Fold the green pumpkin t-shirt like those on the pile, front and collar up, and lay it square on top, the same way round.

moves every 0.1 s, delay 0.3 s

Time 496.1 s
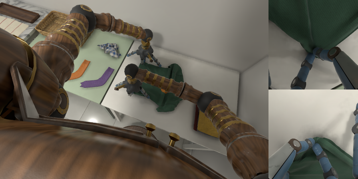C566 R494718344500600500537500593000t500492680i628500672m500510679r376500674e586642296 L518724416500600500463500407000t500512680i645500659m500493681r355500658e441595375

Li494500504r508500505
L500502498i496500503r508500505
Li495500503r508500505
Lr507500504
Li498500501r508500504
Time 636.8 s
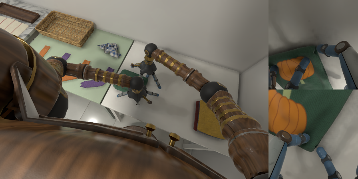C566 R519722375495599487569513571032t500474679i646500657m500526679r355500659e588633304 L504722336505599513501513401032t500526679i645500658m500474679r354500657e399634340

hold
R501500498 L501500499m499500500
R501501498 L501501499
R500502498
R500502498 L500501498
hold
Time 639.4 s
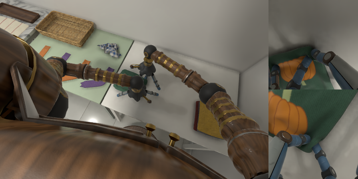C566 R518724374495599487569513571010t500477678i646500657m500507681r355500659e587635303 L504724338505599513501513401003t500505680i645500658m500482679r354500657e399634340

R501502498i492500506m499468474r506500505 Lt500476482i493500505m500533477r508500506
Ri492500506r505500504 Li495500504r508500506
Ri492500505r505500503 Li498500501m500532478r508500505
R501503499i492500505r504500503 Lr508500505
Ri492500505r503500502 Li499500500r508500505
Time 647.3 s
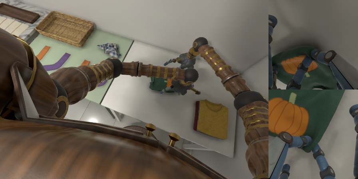C566 R585716386482598493552515584001t500481676i616500677m500501678r384500677e618627290 L577716347507599516517514403000t500505679i616500677m500485677r384500677e468641344

R516499503501501500500 L515499502501501499500e516492502
R516499502 L515499503
R516498502e501492507 L514498504501501499500
R516498503500501500500e501491508 L514498503
R516498503 L514499503500501499500
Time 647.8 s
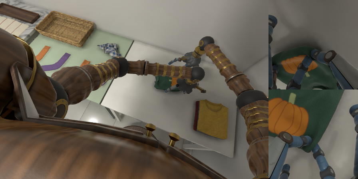C566 R594716388482598494552515584001t500481676i616500677m500501678r384500677e620626290 L587716349508598516517514402000t500505679i616500677m500485677r384500677e477638344

R516499502501502500500 L514499503500502499500
R515498502 L514498503
R515499502500502500500 L513498503500501499500
R515498503 L513498503501501498500
R515498502501501500500 L512498504501502499500
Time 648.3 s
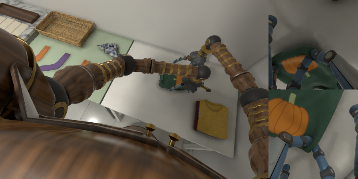C566 R604715390481598495554514583001t500481676i616500677m500501678r384500677e622623291 L595716352509598516515515402000t500505679i616500677m500485677r384500677e485634344

R515498502501502499500 L512499503500502499500
R515498502 L513499503500502499500e516490499
R514498502500502500500 L512499502
R508499501 L506497501501501499500
L501498499
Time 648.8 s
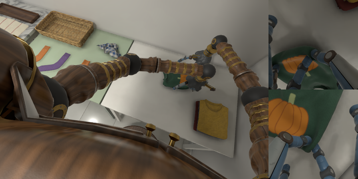C566 R613715392480598496556514582001t500481676i616500677m500501678r384500677e622621292 L603715354511598516512515402000t500505679i616500677m500485677r384500677e492631343

hold
L498499500
hold
hold
R498498499 L498499500
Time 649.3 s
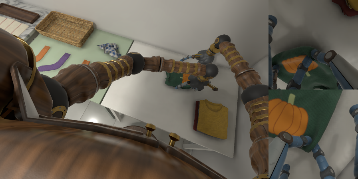C566 R617715393480598497557514581001t500481676i616500677m500501678r384500677e621620294 L606715354512598517511515402000t500505679i616500677m500485677r384500677e495629342

R497498499 L497499500
hold
hold
hold
hold
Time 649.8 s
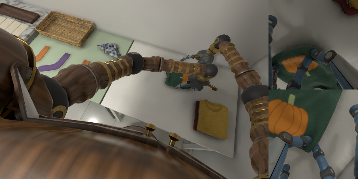C566 R616715393480598497558514581001t500481676i616500677m500501678r384500677e622620294 L606715355512598517511515402000t500505679i616500677m500485677r384500677e494629343

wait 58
R500498499 L500499500
R506498499501501499500 L504498501500501500500
R513497500501503499500 L510498502500502500500
R517498500501503499500 L512498502500503500500
R517498500501503499500 L513499502501503499500
R516498500501504499500 L512498503501503499500
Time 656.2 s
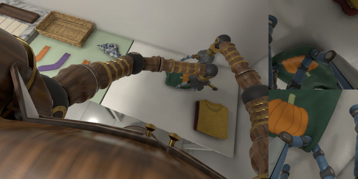C566 R618715393481598497558514580001t500481676i616500677m500501678r384500677e622620293 L607715355512598517510515402000t500505679i616500677m500485677r384500677e496629342

R516498501501504499500 L511498502501503499500
R516498500501504499500 L511498502501504499500
R515498500500504499500 L511499501501504499500
R515498499500504499500e498490510 L510498502501504499500
R515498498501504499500e500492507 L509498501501504499500
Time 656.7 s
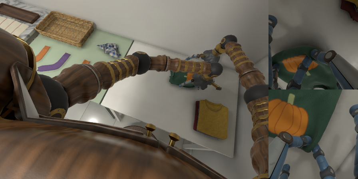C566 R627715394482598500563512576001t500481676i616500677m500501678r384500677e623618293 L614715357513598517505516401000t500505679i616500677m500485677r384500677e502625340

R515498497501504499500 L508498501501504500500
R514498496500504499500 L508499499501504500500
R513497495500504499500 L508499498500504499500
R512497495500505499500 L507498498500505499500
R512498494500505499500 L507498498500505500500
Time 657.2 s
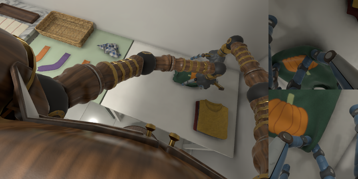C566 R636715394483598502569511571001t500481676i616500677m500501678r384500677e624616294 L621715358514597517497518402000t500505679i616500677m500485677r384500677e508622337

R512498493500505499500 L506498497500505500500
R512498492500505499500 L506498497500505499500
R512498492500505499500 L506498497500505499500
R512498492500506499500 L505498497501506500500
R512498492499506499500 L504498497500506500500
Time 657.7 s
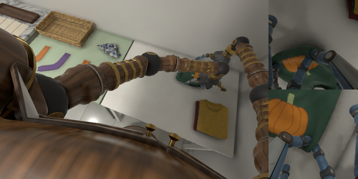C566 R644715392484599503575510566001t500481676i616500677m501501678r384500677e626615292 L625715357516597516490518402000t500505679i616500677m500485677r384500677e513620335

R511498492499506499500 L504498497500506499500
R511497492499506498500 L504498498500506499500
R511497491499507498500 L504498498500507500500
R511497491499507499500 L504498498500507500500
R511498492499506499500 L504498498500506500500
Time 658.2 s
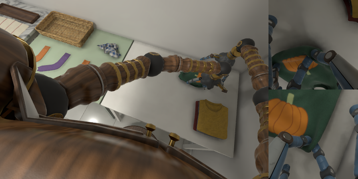C566 R652715388486599504582510556001t500481676i616500677m501501678r384500677e629615290 L629715356518597514478518404000t500505679i616500677m500485677r384500677e515619334

R511498492499506499500 L504497498500506500500e511491494
R509497492499507498500 L503497499500507499500
R509497492499507498500e502495501 L502497500500507499500
R508497492499506499500 L501498499500506500500
R509497492499506499500 L501497499500506500500
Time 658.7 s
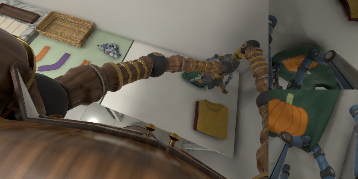C566 R658714385488599503588509547001t500481676i616500677m501501678r384500677e631616287 L632715355520597512467518407000t500505679i616500677m500485677r384500677e519617332

R508497491500506499500 L501498499500506500500
R506497491500506499500 L501498498500506500500
R506497491499506499500 L501497497500506500500
R506497490499507499500 L500497497500506500500
R505497489499506499500 L499497496500506500500
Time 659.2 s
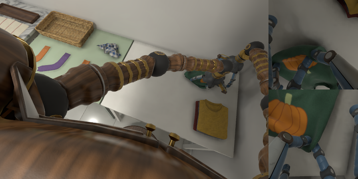C566 R664714380491600503594507534001t500481676i616500677m501501678r384500677e634615283 L635714355521597509455518412000t500505679i616500677m500485677r384500677e520615331

R503497488499506499500 L499497496500506499500
R504497488499506499500 L499496496500507499500
R503497488499506500500 L498497495500507500500
R503497488498506500500 L498497495500506500500
R503497487498506499500 L498497495500506500500
